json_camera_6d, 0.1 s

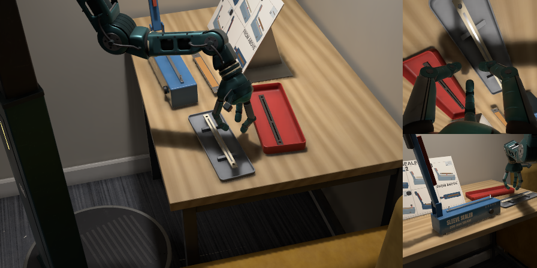R 95 -29 1637, 5 79 62, -71 -40 57, 39, tips 0 -28 153, 24 14 153, -25 14 153. Base. Camera 1056, -5 -79 -61
{"arm": {"position": [0.095, -0.029, 1.637], "rotation": [-0.701, 0.466, -0.540, -0.711, -0.405, 0.575], "gripper": 0.039, "thumb": [0.000, -0.028, 0.153], "index": [0.024, 0.014, 0.153], "middle": [-0.025, 0.014, 0.153]}, "base": [0.000, 0.000, 0.000]}

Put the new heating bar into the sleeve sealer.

{"arm": {"position": [0.068, -0.006, 1.629], "rotation": [-0.676, 0.480, -0.560, -0.735, -0.389, 0.555], "gripper": 0.039, "thumb": [0.000, -0.028, 0.153], "index": [0.024, 0.014, 0.153], "middle": [-0.025, 0.014, 0.153]}, "base": [0.000, 0.000, 0.000]}
